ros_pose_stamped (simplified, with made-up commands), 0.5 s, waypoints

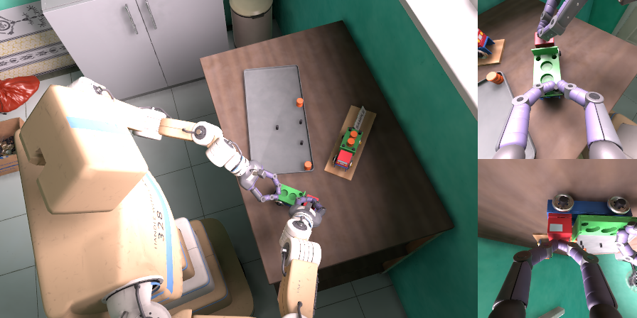R 514 -67 82, 52 49 -70, -68 73 0, 0, tips 0 -5 145, 0 5 146. L 426 2 61, 50 -55 -67, -77 -64 -5, 0, tips 0 7 144, 0 -10 145. Base. Camera 222 -399 1257, 11 42 -90, 93 -37 -6
right_pose: {position: {x: 0.5137, y: -0.0672, z: 0.0819}, orientation: {x: -0.339, y: 0.858, z: 0.142, w: 0.358}}
right_gripper: {position: 0.0000}
right_thumb: {thumb_x: 0.0000, thumb_y: -0.0045, thumb_z: 0.1447}
right_index: {index_x: 0.0000, index_y: 0.0053, index_z: 0.1459}
left_pose: {position: {x: 0.4256, y: 0.0022, z: 0.0614}, orientation: {x: 0.822, y: -0.396, z: 0.379, w: 0.152}}
left_gripper: {position: 0.0003}
left_thumb: {thumb_x: 0.0000, thumb_y: 0.0069, thumb_z: 0.1444}
left_index: {index_x: 0.0000, index_y: -0.0100, index_z: 0.1446}
base: {forward: 0.0000, left: 0.0000, turn_left: 0.000}

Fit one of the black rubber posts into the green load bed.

right_pose: {position: {x: 0.5129, y: -0.0672, z: 0.0782}, orientation: {x: -0.340, y: 0.859, z: 0.142, w: 0.354}}
right_thumb: {thumb_x: 0.0000, thumb_y: 0.0159, thumb_z: 0.1331}
right_index: {index_x: 0.0000, index_y: -0.0261, index_z: 0.1257}
left_pose: {position: {x: 0.4247, y: 0.0029, z: 0.0619}, orientation: {x: 0.826, y: -0.397, z: 0.372, w: 0.151}}
left_gripper: {position: 0.0041}
left_thumb: {thumb_x: 0.0000, thumb_y: 0.0104, thumb_z: 0.1447}
left_index: {index_x: 0.0000, index_y: -0.0125, index_z: 0.1452}
